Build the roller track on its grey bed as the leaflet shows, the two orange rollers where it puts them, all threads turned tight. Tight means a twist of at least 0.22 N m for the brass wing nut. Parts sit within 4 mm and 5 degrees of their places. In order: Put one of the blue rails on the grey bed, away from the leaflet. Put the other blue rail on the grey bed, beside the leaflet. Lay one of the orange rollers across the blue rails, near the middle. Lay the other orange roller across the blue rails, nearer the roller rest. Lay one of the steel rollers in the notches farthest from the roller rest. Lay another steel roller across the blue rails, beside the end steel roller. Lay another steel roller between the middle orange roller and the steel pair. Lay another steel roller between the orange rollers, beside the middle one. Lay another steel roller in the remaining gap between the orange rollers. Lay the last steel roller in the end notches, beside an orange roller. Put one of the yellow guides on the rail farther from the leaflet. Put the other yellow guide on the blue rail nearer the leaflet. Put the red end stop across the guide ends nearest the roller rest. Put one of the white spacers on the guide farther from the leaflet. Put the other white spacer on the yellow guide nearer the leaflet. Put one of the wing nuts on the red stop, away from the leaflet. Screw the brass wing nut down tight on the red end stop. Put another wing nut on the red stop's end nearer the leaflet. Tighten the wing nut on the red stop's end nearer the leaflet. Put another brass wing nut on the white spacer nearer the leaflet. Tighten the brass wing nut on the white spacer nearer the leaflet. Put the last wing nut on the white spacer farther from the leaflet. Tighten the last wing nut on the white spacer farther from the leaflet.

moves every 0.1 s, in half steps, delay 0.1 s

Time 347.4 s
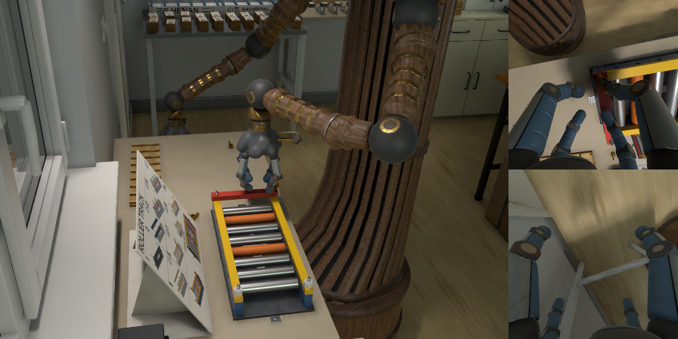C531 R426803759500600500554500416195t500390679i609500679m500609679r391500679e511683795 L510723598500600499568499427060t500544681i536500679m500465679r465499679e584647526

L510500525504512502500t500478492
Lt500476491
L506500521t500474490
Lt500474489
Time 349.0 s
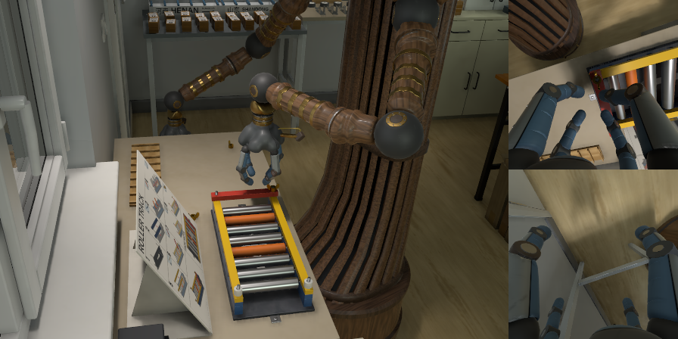C531 R426803760500600500554500416195t500390679i609500679m500609679r391500679e511683795 L510717597499600500563501422047t500531677i536500679m500465679r465499679e586643524

L481494587499488498500t500503501
L480498599500488500500
L480502601500486500500
L480504599501486502500
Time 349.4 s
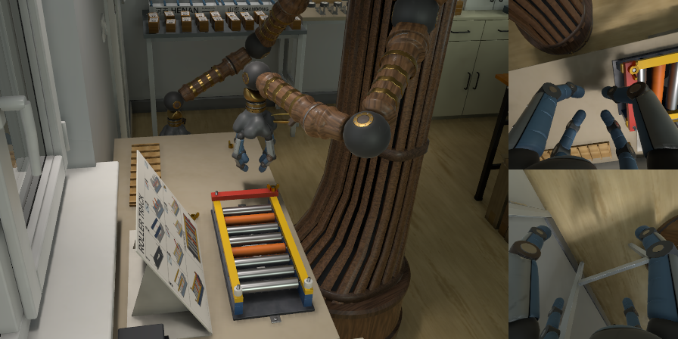C531 R426803760500600500554500416195t500390679i609500679m500609679r391500679e511683795 L505716617500600500570500428051t500536679i536500679m500465679r465499679e570648532

L480504599501484502500e423526564
L478504600501484502500
L479504594501482502500
L482504585501478502500
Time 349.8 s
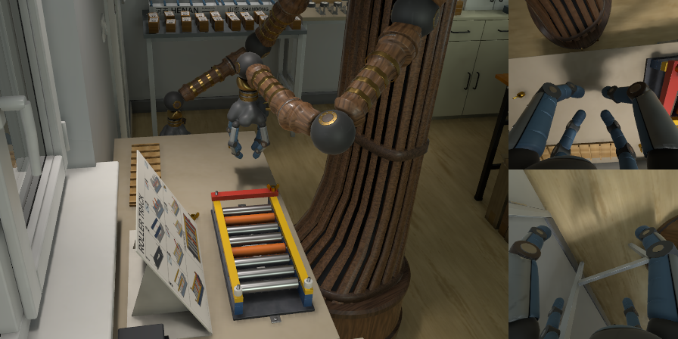C531 R426803760500600500554500416195t500390679i609500679m500609679r391500679e511683795 L500717638500600500578500437052t500536679i536500679m500465679r465499679e553654546

L484504571501478502500
L486508561501478502500
L484512565501480502500e461514558
L479516581501484502500e452512569
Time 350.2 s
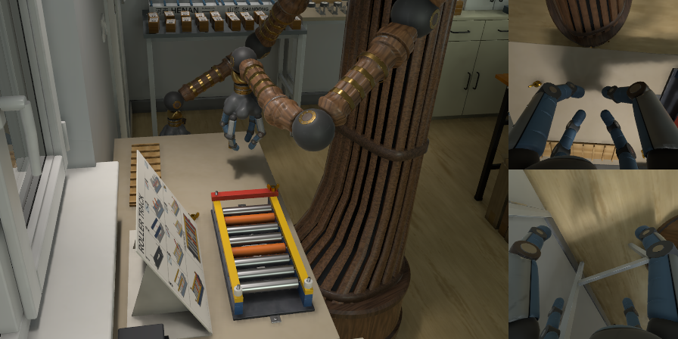C531 R426803760500600500554500416195t500390679i609500679m500609679r391500679e511683795 L495720656500600500588500453052t500536679i536500679m500465679r465499679e540660563

L478518595501486502500e451514583
L478520600501488502500e454514588
L479520594501490502500e459510585
L481518587501492502500e464506581
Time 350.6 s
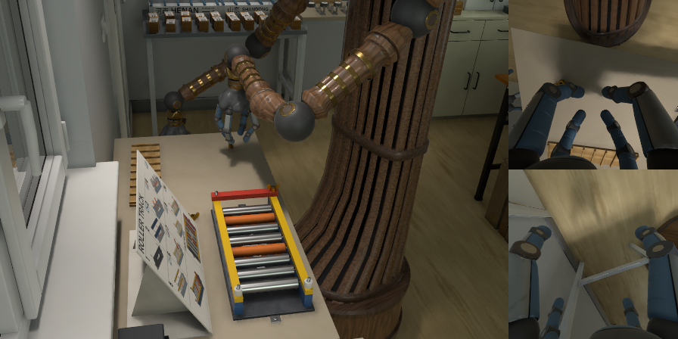C531 R426803760500600500554500416195t500390679i609500679m500609679r391500679e511683795 L490724677501600500592499462052t500536679i536500679m500465679r465499679e530663582

L485516575501494502500
L487514558502496503500
L492514542502496503500
L495516529
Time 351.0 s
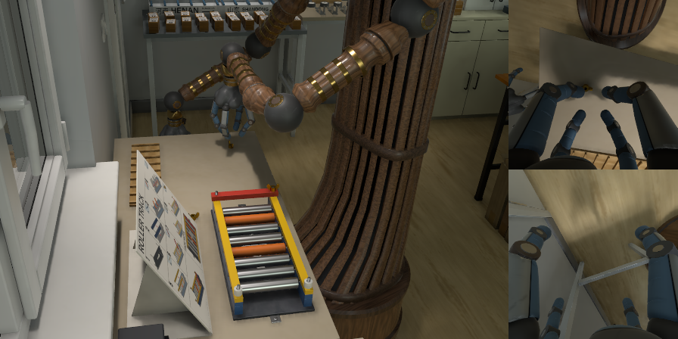C531 R426803760500600500554500416195t500390679i609500679m500609679r391500679e511683795 L487728691501600500594499466052t500536679i536500679m500465679r465499679e525664594

L497514520
L500508507
L503502500
hold
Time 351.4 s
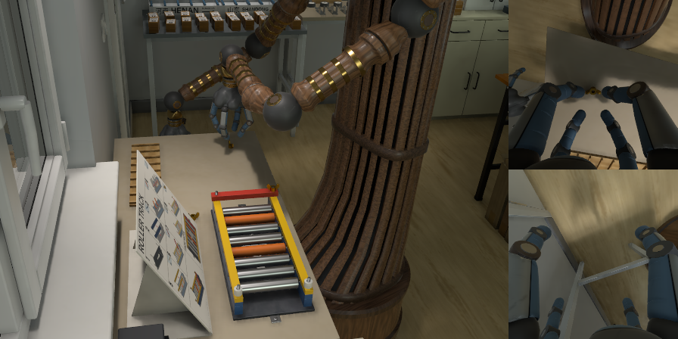C531 R426803760500600500554500416195t500390679i609500679m500609679r391500679e511683795 L486730693500600500594500466052t500536679i536500679m500465679r465499679e525665597

hold
hold
L503512500500498500500t500494500i494500500m500506500r505501500
L502526499t500489500i489500500r510501500
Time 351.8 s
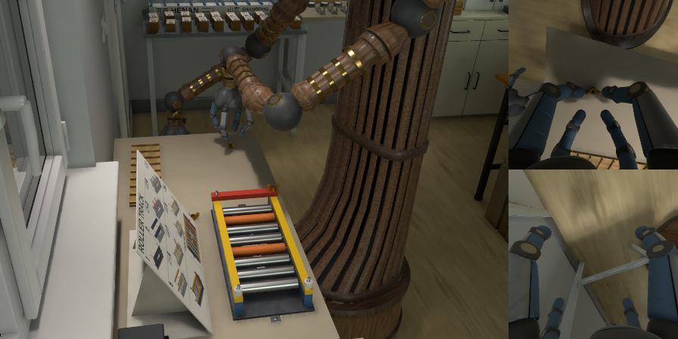C531 R426803760500600500554500416195t500390679i609500679m500609679r391500679e511683795 L486731693500600500594500466051t500536679i536500679m500465679r465499679e525665596

L503532498t500495500i495500500m500506500r506500500e502506506
L502528499t500494500i494500500m500506500r505500500
L502524499t500498499i496500499m500504499r503500499
L504522499t500492497i488500495m500511495r511500495
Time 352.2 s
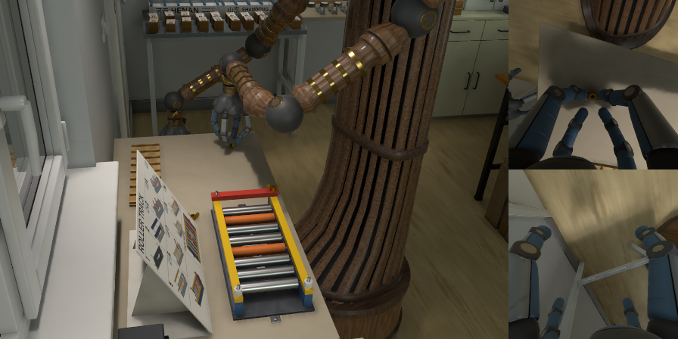C531 R426803760500600500554500416195t500390679i609500679m500609679r391500679e511683795 L486737693500600500594500467035t500527679i527500679m500472679r472500679e527667597

L504518499t500498499i497500499m500504499r503500499
L502516499t500494497i492500496m500509496r508500496
L502514499t500503502i504500503m500497503r496500503
L503512500t500503502i504500502m500496502
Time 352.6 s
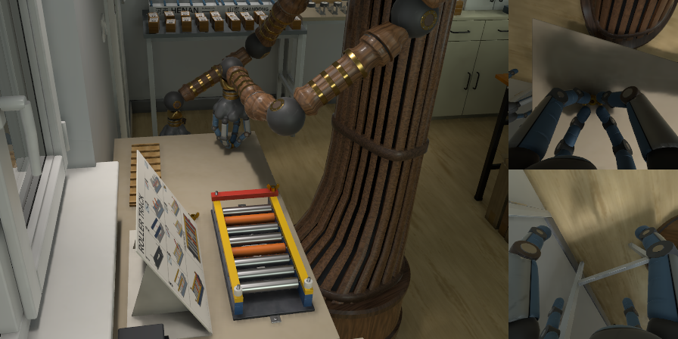C531 R426803760500600500554500416195t500390679i609500679m500609679r391500679e511683795 L486742693500600500594500467021t500521676i519500676m500480676r480500676e528669597

L503506500
hold
L502500499
hold
hold
L502498499
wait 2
Lt500495500i496500500m500505500r505500500
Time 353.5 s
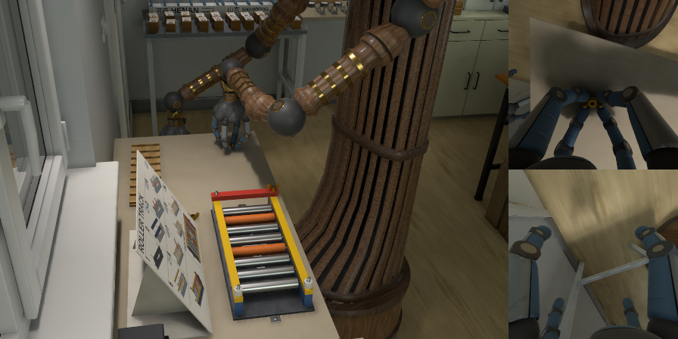C531 R426803760500600500554500416195t500390679i609500679m500609679r391500679e511683795 L486743693500600500594500467030t500524679i524500679m500475679r476500679e528670597

hold
Lt500495500i495500500m500505500r505500500
Lt500495500i495500500m500505500r505500500
Lt500495500i495500500m500505500r505500500
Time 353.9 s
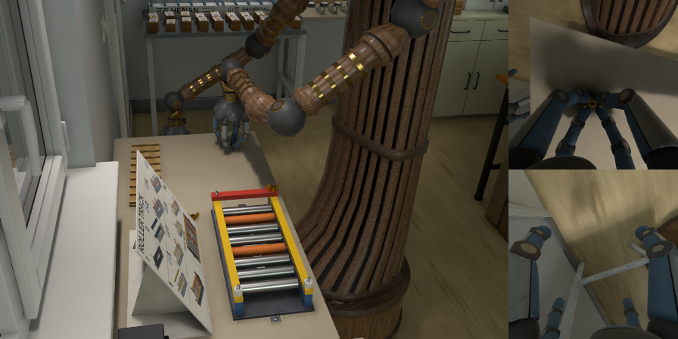C531 R426803760500600500554500416195t500390679i609500679m500609679r391500679e511683795 L486743693500600500594500467019t500519679i520500679m500480679r480500679e528669597

Lt500495500i495500500m500505500r505500500
Lt500500499i499500500m500501500r506500500
Lt500496497i494500496m501506496r506500496
Lt500492495i488500493m500512493r511500493
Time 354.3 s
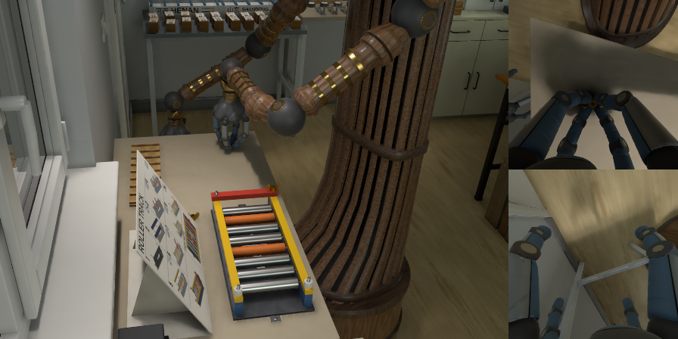C531 R426803760500600500554500416195t500390679i609500679m500609679r391500679e511683795 L486743693500600500594500467015t500517679i518500680m500482680r484500680e528669597

Lt500489494i483500490m500516490r514500490
Lm500515492r514500492
hold
L502496499i485500492
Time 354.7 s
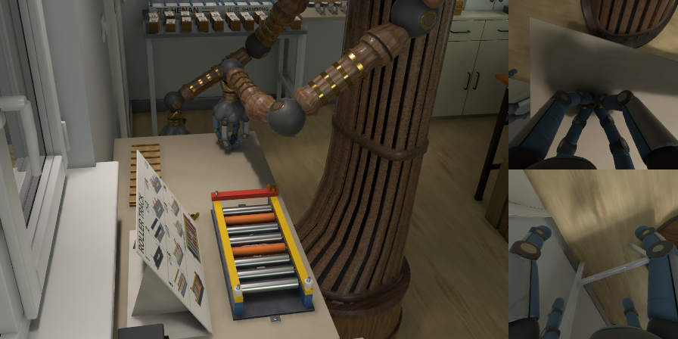C531 R426803760500600500554500416195t500390679i609500679m500609679r391500679e511683795 L486743693500600500594500467012t500516678i517500679m499483679r485500678e528670597

hold
L501490492
L503482478
L500474454
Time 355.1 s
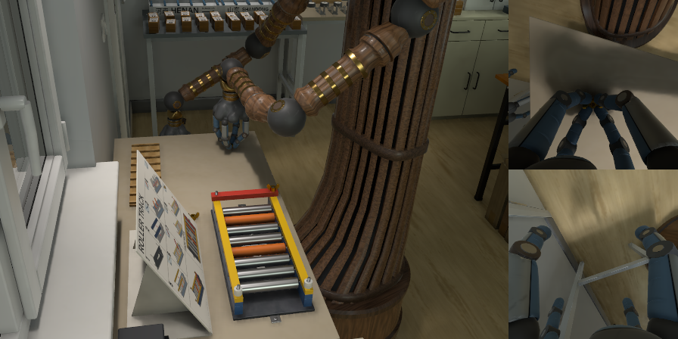C531 R426803760500600500554500416195t500390679i609500679m500609679r391500679e511683795 L486742692500600500594500467012t500516678i517500679m499483679r485500678e528669597

L497470427e510484441
L494468406e517482427
L495470398e524484423
L495472395e528484425
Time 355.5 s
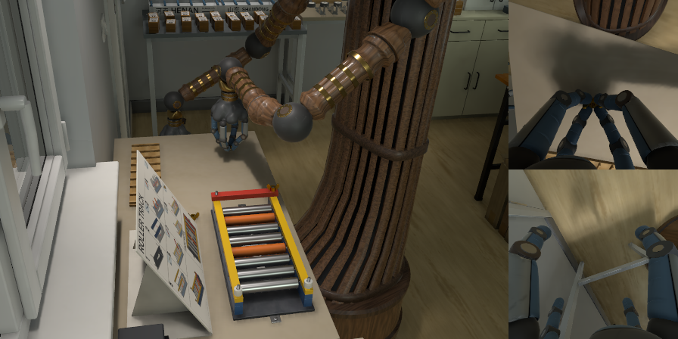C531 R426803760500600500554500416195t500390679i609500679m500609679r391500679e511683795 L484735672500600501594501467012t500516678i517500679m499483679r485500678e534666579

L495472395e531482428
L496474402e531482436
L494476414e527482446
L497482434e519486463
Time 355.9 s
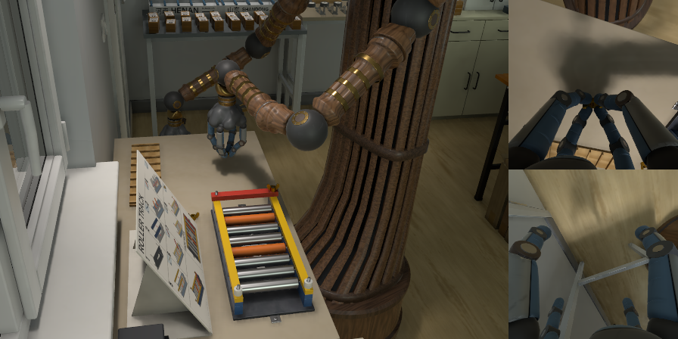C531 R426803760500600500554500416195t500390679i609500679m500609679r391500679e511683795 L483730653500600501594501466012t500516678i517500679m499483679r485500678e540664567

L500490460e510490480
L501494479
L501494484m502515492
L500492470
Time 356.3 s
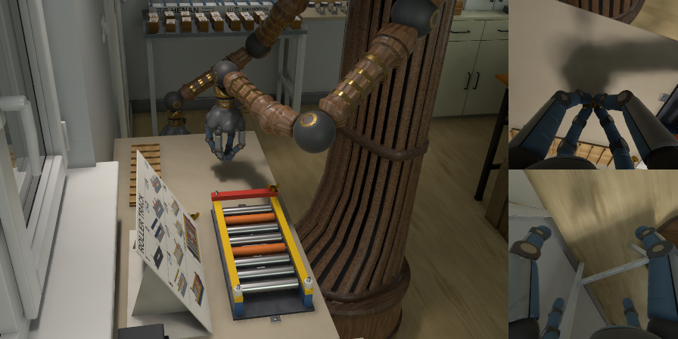C531 R426803760500600500554500416195t500390679i609500679m500609679r391500679e511682795 L483728645500600501594500466012t500516678i517500679m499483679r485500678e544662561

L499488446
L499484423
L497480404e535478448
L496476397e539472445
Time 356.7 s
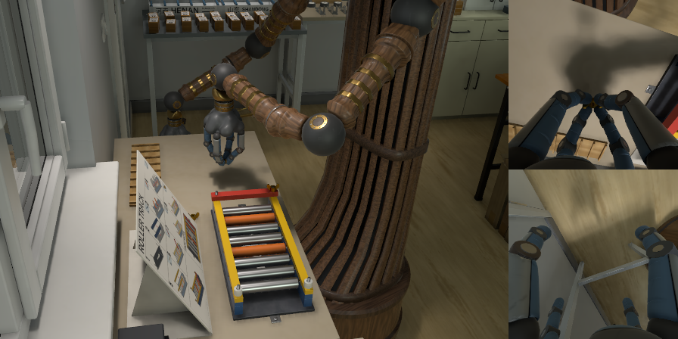C531 R426803760500600500554500416195t500390679i609500679m500609679r391500679e511683795 L482725629500600501594500467012t500516678i517500679m500483679r485500678e551659551

L495476395e539472450
L495476395e540474454
L495478395e540474457
L496480400
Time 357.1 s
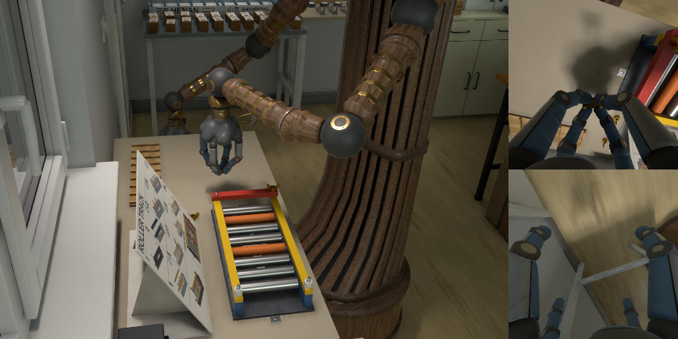C531 R426803760500600500554500416195t500390679i609500679m500609679r391500679e511683795 L480720609500600501594501466012t500516678i517500679m500483679r485500678e558654542

L497482411
L498486426
L499490443
L500496457
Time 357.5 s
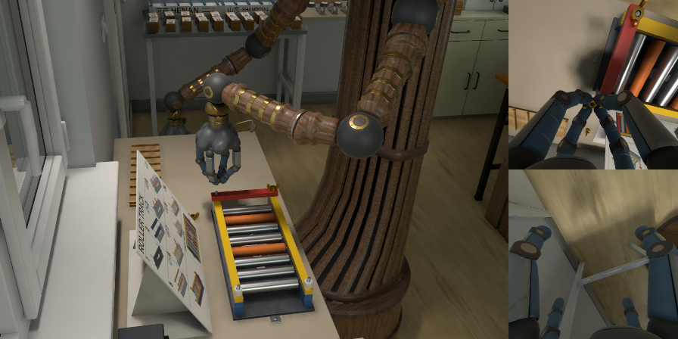C531 R426803760500600500554500416195t500390679i609500679m500609679r391500679e511683795 L479717591500600501594500467012t500516678i517500679m500483679r485500678e567650535

L500500467i484499491r513500493
L501502479
L501504489
L502504496
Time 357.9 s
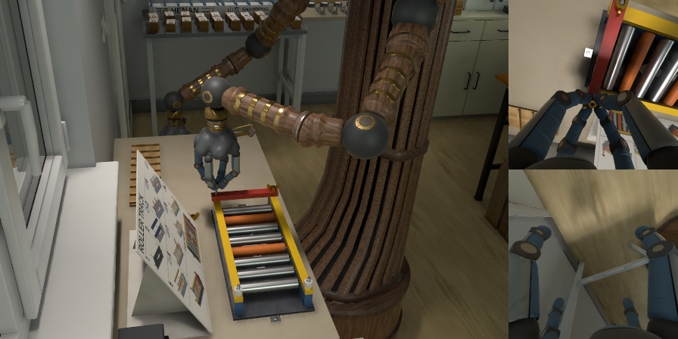C531 R426803760500600500554500416195t500390679i609500679m500609679r391500679e511683795 L479717585500600501594500466012t500516678i517500679m500483679r485500678e570649533

L503502500
Le494494499
L503500500
hold
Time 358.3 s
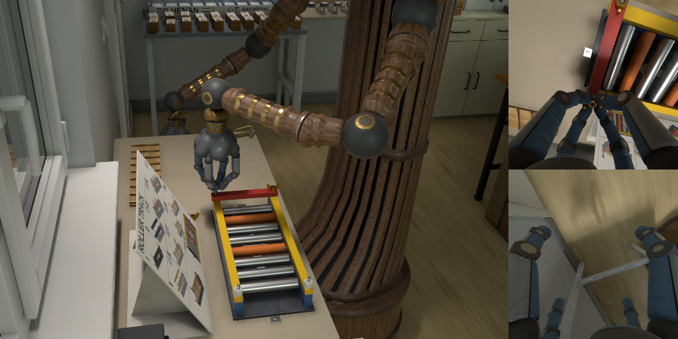C531 R426803760500600500554500416195t500390679i609500679m500609679r391500679e511683795 L479718585500600500594500467012t500516678i517500679m500483679r485500678e570649533

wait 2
L503500500
L503504500
L504506499
L504506499498500501500
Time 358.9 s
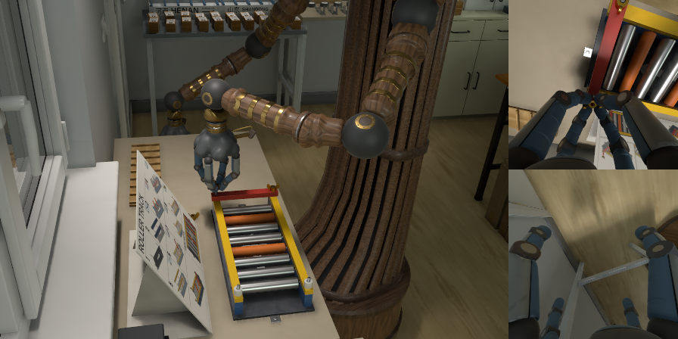C531 R426803760500600500554500416195t500390679i609500679m500609679r391500679e511683795 L479719585500600500594500467012t500516678i517500679m500483679r485500678e570649533

L503506500
L503508500
L503508500
L503508500t501491496i484500491m501515492
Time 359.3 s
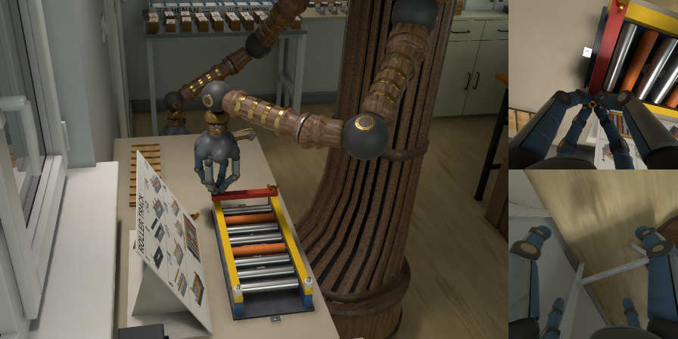C531 R426803760500600500554500416195t500390679i609500679m500609679r391500679e511683795 L479721585500600500594500467012t500516678i517500679m500483679r485500678e570650533

L504508499
L504508499
L504506499
L503498500
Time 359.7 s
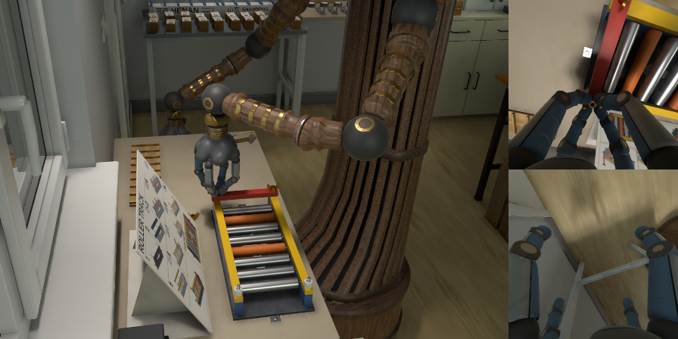C531 R426803760500600500554500416195t500390679i609500679m500609679r391500679e511683795 L479722585499600500594500467012t500515679i517500678m500483679r485500678e570651533

hold
hold
L504498499
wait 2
Lt501493496i487500493m501513493r511500494
Lt500497499i495500498m500505498r504500498
Lt500501500i501500500m500499500r499500500
Li501500500m500499500r499500500
Lt500502500i502500500m500499500r499500500
Lt500503499i502500499m500498499r498500499
